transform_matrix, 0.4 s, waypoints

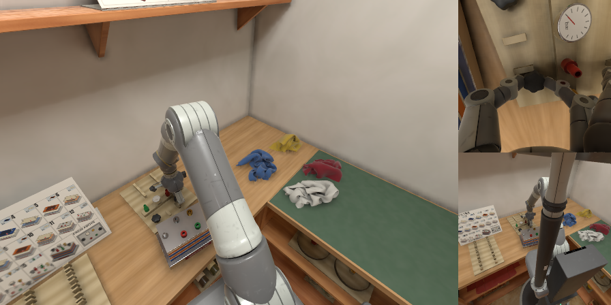R 637 -10 909, 2 0 -100, 100 -2 2, 31, tips 0 -29 175, 30 116 164, 0 25 177, -30 112 167. Base. Head -35 41. Camera 10 109 1719, 62 -43 -66, -57 -82 0
matrix: 0.016 1.000 0.022 0.637 1.000 -0.017 0.004 -0.010 0.005 0.022 -1.000 0.909; gripper: 0.031; thumb: 0.000 -0.029 0.175; index: 0.030 0.116 0.164; middle: 0.000 0.025 0.177; ring: -0.030 0.112 0.167
base: 0.000 0.000 0.000
head: -0.604 0.720

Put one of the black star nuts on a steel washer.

matrix: 0.016 1.000 0.022 0.637 1.000 -0.016 0.004 -0.009 0.005 0.022 -1.000 0.932; gripper: 0.016; thumb: 0.000 -0.009 0.168; index: 0.030 0.103 0.173; middle: 0.000 -0.004 0.165; ring: -0.030 0.108 0.170
